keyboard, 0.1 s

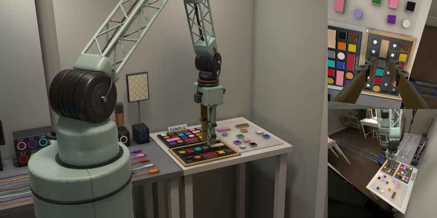R 161 734 1770, -1 100 0, 40 0 -91, 40. Base. Camera 795, -1 32 95, 100 4 0

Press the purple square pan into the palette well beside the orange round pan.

> d20 w8
